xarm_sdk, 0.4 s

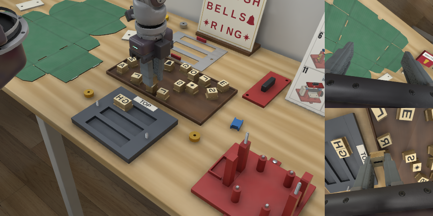R 390 -321 872, 1 0 -100, 89 -46 1, 23. L 458 198 1052, 0 0 -100, 0 100 0, 94. Base. Camera -277 -563 1396, 71 23 -66, 30 -95 -1
right.set_servo_cartesian([390.2, -321.4, 872.1, 179.7, -0.2, 62.5])
right.set_gripper_position(207)
left.set_servo_cartesian([458.5, 198.3, 1052.0, 179.9, -0.2, 180.0])
left.set_gripper_position(850)
base.move(0.0, 0.0, 0.0)

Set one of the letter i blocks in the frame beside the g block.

right.set_servo_cartesian([319.1, -298.6, 867.2, 174.0, -0.1, 65.8])
right.set_gripper_position(0)
left.set_servo_cartesian([458.5, 198.2, 1052.1, 179.9, -0.1, 180.0])
base.move(-0.1, 0.0, 0.0)
